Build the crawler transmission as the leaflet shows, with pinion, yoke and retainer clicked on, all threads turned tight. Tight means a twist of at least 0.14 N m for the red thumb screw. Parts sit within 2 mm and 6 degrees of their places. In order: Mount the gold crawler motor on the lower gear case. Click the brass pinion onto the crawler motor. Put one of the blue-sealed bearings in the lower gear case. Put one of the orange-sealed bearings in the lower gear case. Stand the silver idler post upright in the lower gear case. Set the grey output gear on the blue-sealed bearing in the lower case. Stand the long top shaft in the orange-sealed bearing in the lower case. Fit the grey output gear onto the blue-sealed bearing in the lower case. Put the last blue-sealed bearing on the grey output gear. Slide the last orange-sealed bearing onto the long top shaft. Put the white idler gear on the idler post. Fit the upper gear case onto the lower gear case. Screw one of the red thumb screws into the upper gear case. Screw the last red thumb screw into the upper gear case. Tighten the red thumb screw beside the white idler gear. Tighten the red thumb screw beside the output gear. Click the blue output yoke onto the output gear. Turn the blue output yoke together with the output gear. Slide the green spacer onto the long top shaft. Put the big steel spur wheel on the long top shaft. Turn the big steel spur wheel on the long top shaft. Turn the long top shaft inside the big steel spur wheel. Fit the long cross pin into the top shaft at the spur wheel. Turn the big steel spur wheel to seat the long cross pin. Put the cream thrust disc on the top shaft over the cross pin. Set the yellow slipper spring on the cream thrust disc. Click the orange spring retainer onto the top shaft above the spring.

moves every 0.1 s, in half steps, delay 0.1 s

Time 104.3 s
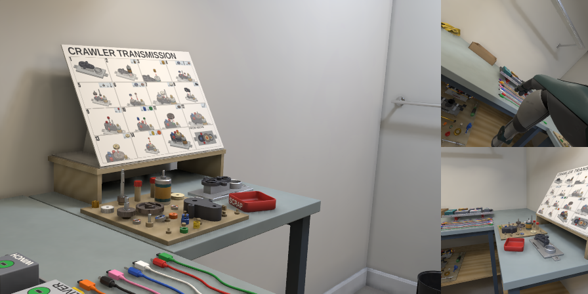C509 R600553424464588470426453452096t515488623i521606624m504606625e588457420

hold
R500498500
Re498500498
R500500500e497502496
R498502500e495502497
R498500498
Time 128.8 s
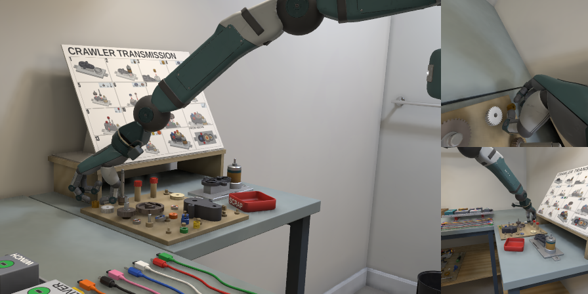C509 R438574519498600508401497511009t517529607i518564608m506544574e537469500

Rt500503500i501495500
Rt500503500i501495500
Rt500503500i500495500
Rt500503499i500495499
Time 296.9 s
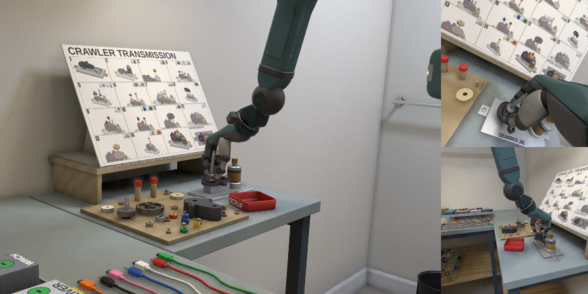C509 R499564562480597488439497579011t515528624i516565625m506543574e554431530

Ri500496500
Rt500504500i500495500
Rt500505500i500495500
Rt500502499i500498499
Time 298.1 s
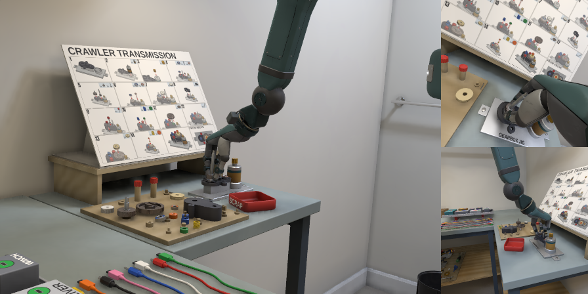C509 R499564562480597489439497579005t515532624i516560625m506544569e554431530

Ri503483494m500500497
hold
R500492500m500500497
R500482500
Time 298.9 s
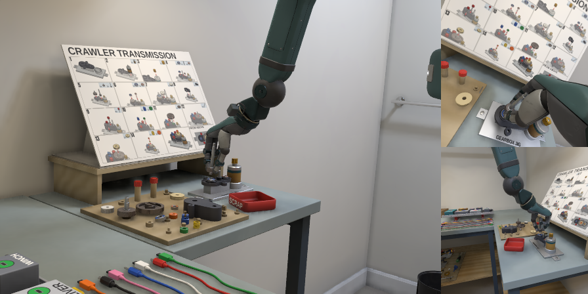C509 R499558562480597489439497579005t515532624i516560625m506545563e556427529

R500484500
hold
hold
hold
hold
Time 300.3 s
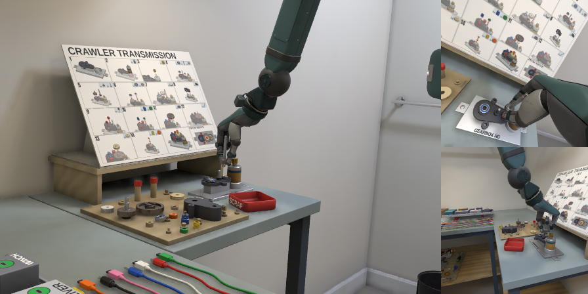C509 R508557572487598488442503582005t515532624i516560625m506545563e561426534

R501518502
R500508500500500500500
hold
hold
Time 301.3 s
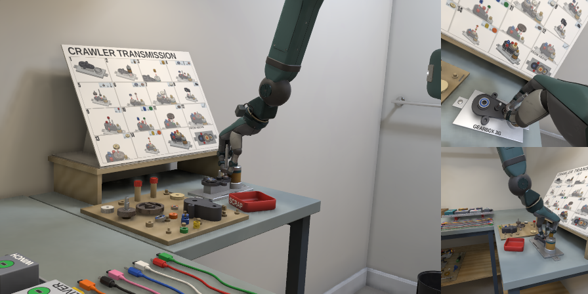C509 R508562573487598487443503582005t515532624i516560625m506545563e560429535

R500504500
hold
hold
Rt503519494
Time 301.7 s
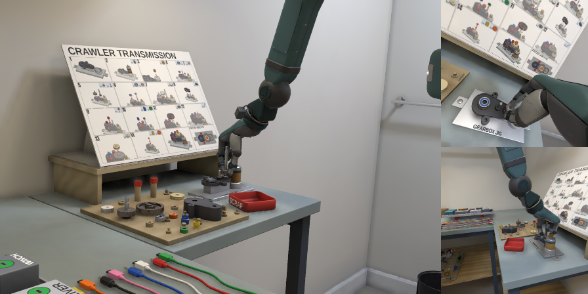C509 R508563573487598487443503582005t515532624i516560625m506545563e560430535

hold
R500500500
hold
hold
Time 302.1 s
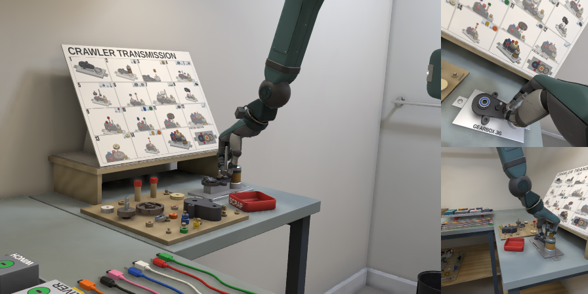C509 R508563573487598487443503582005t516532624i516560625m506545563e560430535

R500502500
R500506500
hold
hold
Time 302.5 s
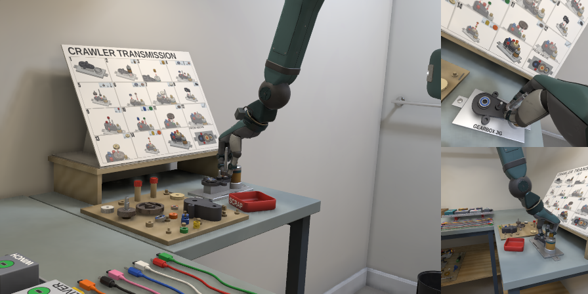C509 R508564573487598487443503582005t516532624i516560625m506545563e559430536

hold
hold
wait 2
Rt501509497i501491497
Rt500499500i500499500
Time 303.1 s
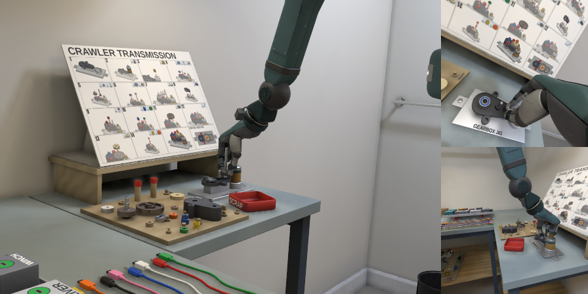C509 R508564573487598487443503582005t516532624i516560625m506545563e559430536

Rt500498500i500502500
Rt500496500i500504500
Rt500491500i500511500m500500502
Rt500488500i500513500m500497504
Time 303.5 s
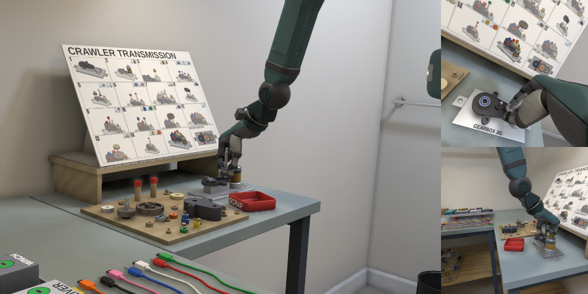C509 R508564573487598487443503582013t516527625i516565625m506545563e559430536

Rt500491500m500499509
Rt500496500i500504500m500499507
Ri499501500m500501506
Rm500501504
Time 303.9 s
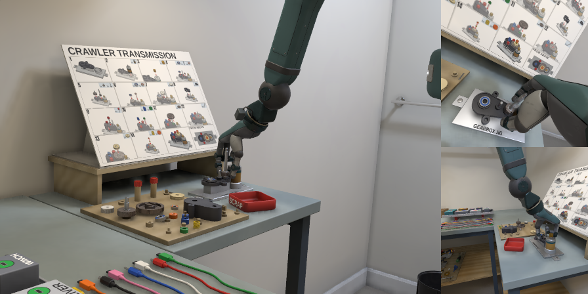C509 R508564573487598487443503582025t515518625i516575625m506543572e559430536

hold
hold
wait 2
R500490500
R500474500
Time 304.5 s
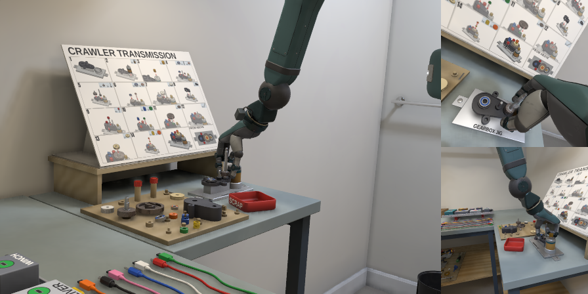C509 R508563573487598487443503582026t515518625i515575625m506544574e559430535

R500448500
R500422500
R492418489500496500500
R477432465502488499500
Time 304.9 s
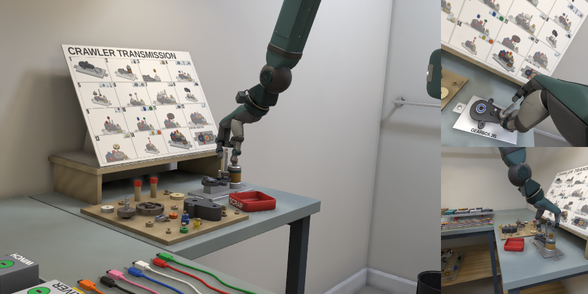C509 R507550572487598488442503581026t515518625i515575625m506544574e563419532

R459456440504480498500
R445478423504476498500
R438494413504472498500
R436500410504472498500
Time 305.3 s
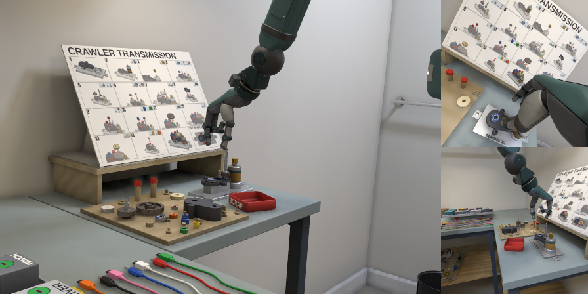C509 R497544558491599489430501571026t515518625i515575625m506544574e560414523

R436502410504472500500
R435504408504472500500
R436504407504472500500
R436504407504472500500
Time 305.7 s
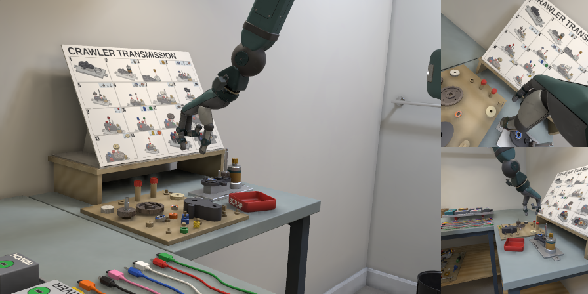C509 R485544540494599491417500555026t515518625i515575625m506544574e553416514

R437506409504472500500
R437510409504474500500
R440518410505474502500
R440526410505474502500
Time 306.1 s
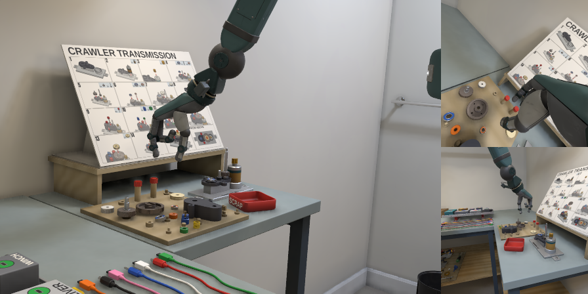C509 R472547522496600494408498538026t515518625i515575625m506544574e547420505

R443534415505476502500
R449540423503480501500
R460540438503484501500
R470534453503488501500
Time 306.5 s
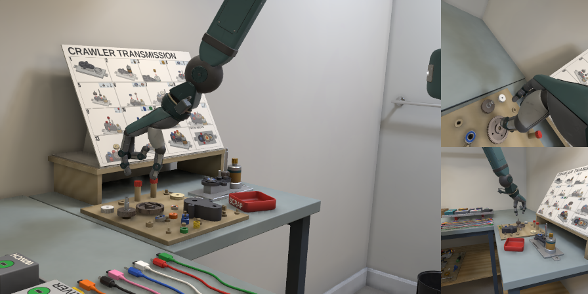C509 R461554507496600496403497524026t515518625i515575625m506544574e541430497

R480524467501492502500
R487514480501496502500
R492506489
R497502495500498500500
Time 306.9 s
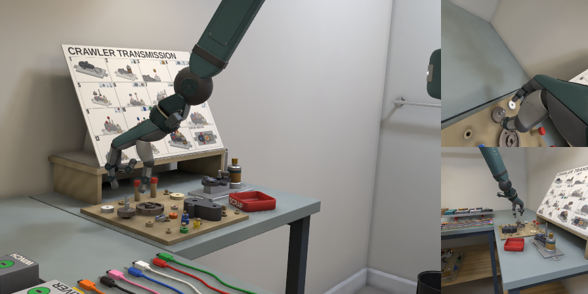C509 R458558502496600497402497520026t515518625i515575625m506544574e539434495

hold
hold
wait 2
R500518500
R500536500
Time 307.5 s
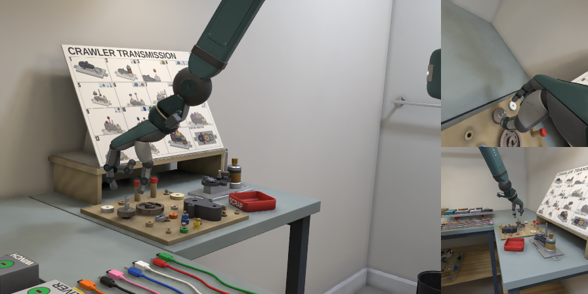C509 R458558502496600497402497520026t515518625i515575625m506544574e539435495

R500550500
R500548500
R503540501
R503526501
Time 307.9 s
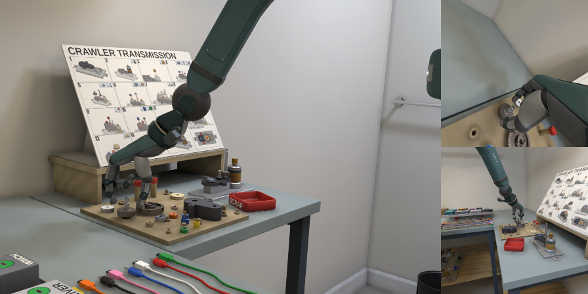C509 R458568502496600497402497520026t515518625i515575625m506544574e537443495

R500514500
hold
hold
hold
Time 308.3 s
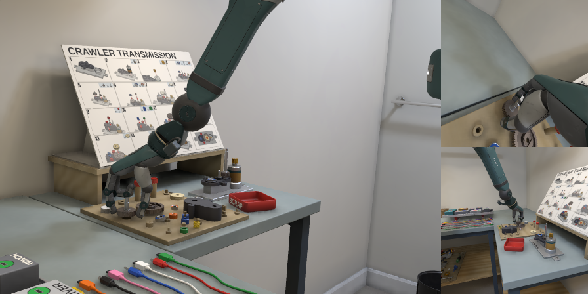C509 R458570502496600497402497520026t515518625i515575625m506544574e536445495

Rt500506500i500495500
hold
Ri500495500
Ri500495500
Rt500503499i500497499
Rt500510498i501491498m500500498
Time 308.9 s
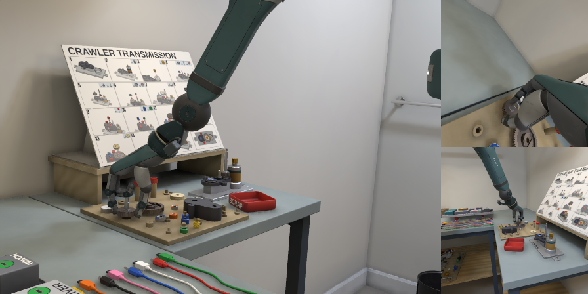C509 R458570502496600497402497520019t516523625i515570626m506544574e536445495

Rt501517496i502485496m500500497
Rt501519495i502483495m500500497
R501492502i502482495m500500497
R501482502m500500497
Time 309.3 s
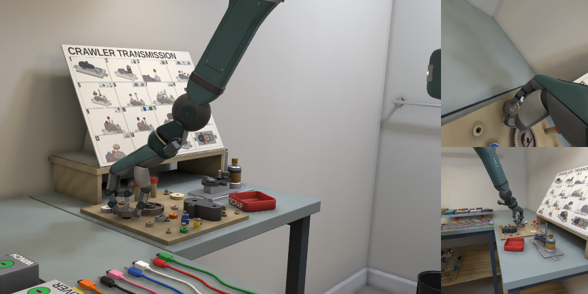C509 R458570502496600497402497520016t515525624i515569625m506544571e536445495

R500474500m500500497
R500472500m500500497
R500478500
Rt501518495m500500497
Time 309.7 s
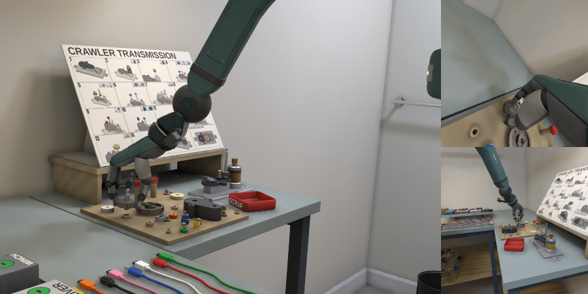C509 R458565502496600497402497520016t515525624i515569625m506544567e537440495

hold
Rm500500497
hold
R506492508500502500500
R514480522500504500500m500501499
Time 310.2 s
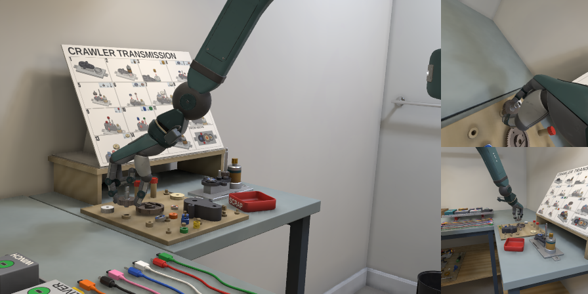C509 R458565503496600497402497520016t515525624i515569625m507544564e538440495

R526468540500508500500
R538460559500512500500
R549460574500514500500
R555466582500516500500
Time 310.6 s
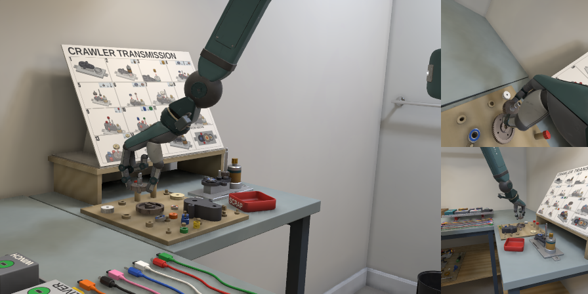C509 R466557513496600497404497527017t515525624i515569625m506545563e541431501

R558474587500518500500
R560484590500518500500
R561492592500520500500
R561498592499520498500
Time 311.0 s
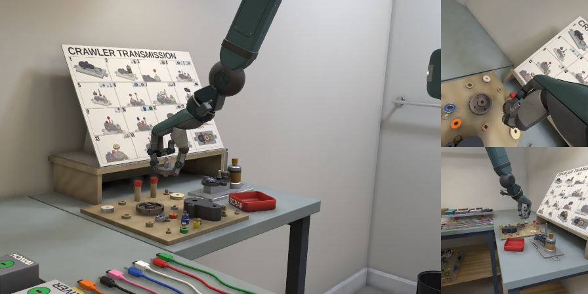C509 R478554531495600498408496540017t515525624i515569625m506545563e547424510

R561502592499520498500
R561510592502520499500
R559516589500520500500
R555522582500518500500
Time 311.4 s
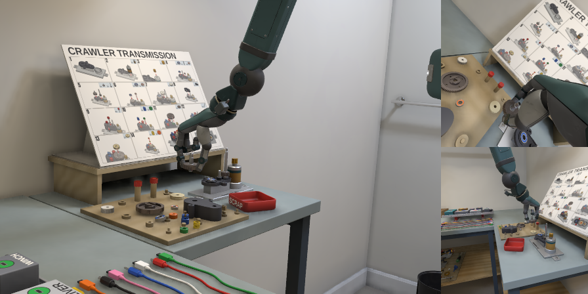C509 R490556549495600498415497553017t515525624i515569625m506545563e551424520

R546522568500516500500
R536520554502512499500
R524514537502508499500
R515508524
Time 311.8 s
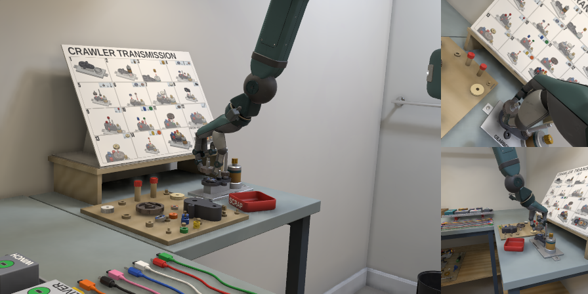C509 R497560560495600499420497560017t515525624i515569625m506545563e554427527

R509504513500502500500
R506502506500502500500
hold
hold
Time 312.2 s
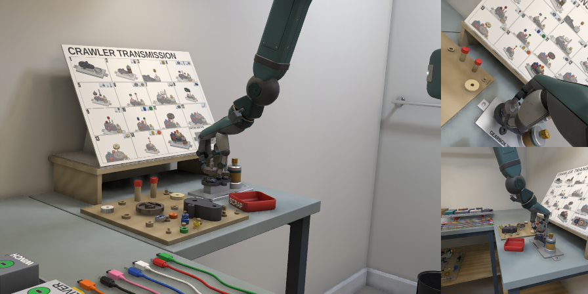C509 R499560562495600499421497561017t515525624i515569625m506545563e555428528

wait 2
R500506500
R500510500
R500512500
R500510500
